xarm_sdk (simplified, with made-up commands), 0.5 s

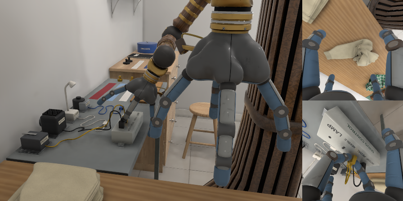R 469 136 72, 50 12 -86, -6 99 10, 12, tips 0 -18 178, 116 0 177, 0 14 176, -116 0 177. L 166 600 271, 0 0 -100, 0 -100 0, 195, tips 0 110 179, 110 0 179, 0 -110 179, -110 0 179. Camera 213 1013 484, 16 -92 -35, -98 -18 2
right.set_servo_cartesian([468.9, 135.9, 71.8, 173.3, 30.0, 179.9])
right.set_gripper_position(54)
right.move_thumb(0.0, -17.6, 177.6)
right.move_index(115.9, 0.0, 177.3)
right.move_middle(0.0, 14.5, 176.3)
right.move_ring(-115.8, 0.0, 177.0)
left.set_servo_cartesian([165.9, 599.5, 271.1, 179.8, 0.2, -0.1])
left.set_gripper_position(850)
left.move_thumb(0.0, 109.7, 178.8)
left.move_index(109.8, 0.0, 178.8)
left.move_middle(0.0, -109.8, 178.8)
left.move_ring(-109.8, 0.0, 178.8)

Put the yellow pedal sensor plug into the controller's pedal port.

right.set_servo_cartesian([444.2, 125.3, 123.2, 178.7, 24.0, 183.5])
right.set_gripper_position(58)
right.move_thumb(0.0, -17.1, 177.4)
right.move_index(115.8, 0.0, 177.4)
right.move_middle(0.0, 15.3, 176.4)
right.move_ring(-115.6, 0.0, 176.4)
left.set_servo_cartesian([165.8, 599.9, 271.0, 179.8, 0.2, -0.1])
